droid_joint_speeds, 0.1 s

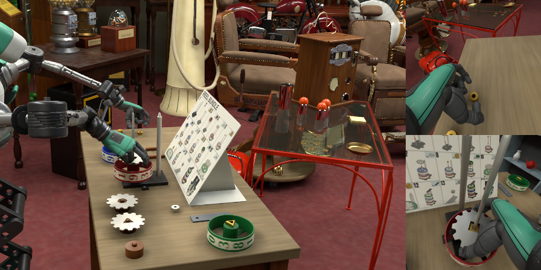R joints 120 47 -117 127 43 -76 140, 527 -118 81, 35 31 -88, 76 -65 7, 79, tips 16 -1 124, 24 96 125, 6 89 125, -10 43 56, -22 42 51. L joints 116 68 -123 97 64 -31 82, 621 323 30, 21 -41 -89, -90 -43 -1, 27, tips 16 -17 106, 16 -76 108, 6 -43 74, -10 -40 66, -21 -39 60. Torso joints 204. Base. Camera 308 -1595 736, 28 89 -35, 96 -28 5

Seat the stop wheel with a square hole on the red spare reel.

[-0.06, -0.01, -0.02, -0.01, -0.07, 0.01, 0.04, 0.34, 0.000, 0.000, 0.000, 0.000, 0.000, 0.000, 0.000, 0.000, 0.000, 0.000, 0.000, 0.000, 0.000, 0.000, 0.000, 0.00, 0.00, 0.00, 0.00, 0.00, 0.00, 0.00, 0.72, 0.000, 0.000, 0.000, 0.000, 0.000, 0.000, 0.000, 0.000, 0.000, 0.000, 0.000, 0.000, 0.000, 0.000, 0.000, 0.000, 0.000, 0.000, 0.00]
